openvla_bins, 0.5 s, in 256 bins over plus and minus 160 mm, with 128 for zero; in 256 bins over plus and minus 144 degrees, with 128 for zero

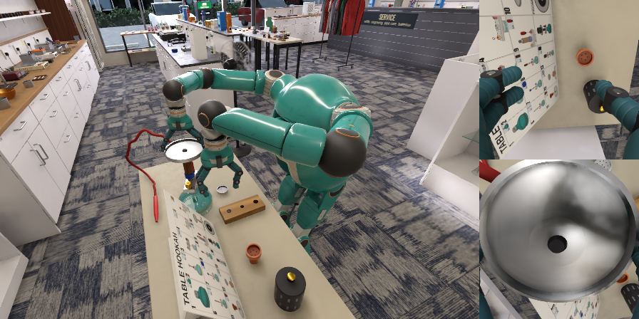R -219 -45 917, 2 82 58, 100 -8 6, 126, tips 0 -85 140, 12 81 142, -12 81 142. L -57 83 692, 4 82 57, 97 -17 18, 74, tips 0 46 146, 12 -45 146, -12 -45 147. Base. Camera 818, -4 -81 -58

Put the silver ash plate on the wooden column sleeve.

129 145 140 128 128 128 255 128 128 128 128 128 128 128 128 128 128 128 128 128 128 128 151 128 128 128 128 128 128 128 128 128 128 128 128
